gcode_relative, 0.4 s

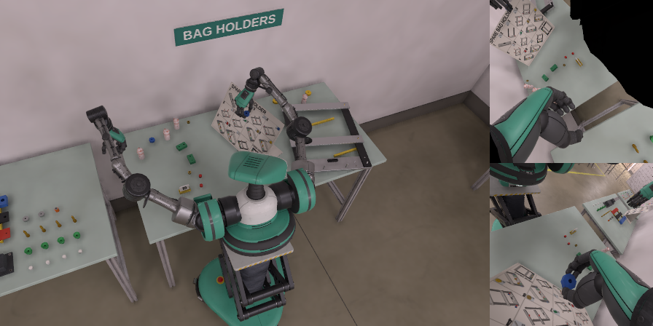R 570 -153 311, 7 -18 -98, -37 91 -20, 25, tips 15 27 124, 24 67 125, 5 67 125, -10 42 56, -22 41 51. L 478 515 356, -4 46 -89, -7 89 46, 44, tips 15 -17 125, 21 -76 125, 4 -76 125, -12 -77 122, -27 -79 109. Base. Camera -645 393 1652, 55 -25 -80, -35 -94 6

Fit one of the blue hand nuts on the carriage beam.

T1 G91 G1 X0.0 Y0.0 Z0.0 A0.0 B0.0 C0.0 S9.9
T1 M100 (thumb) 0.0 1.1 -0.1
T1 M100 (index) 0.2 -0.4 -1.0
M100 (base) 0.1 -0.6 -13.3
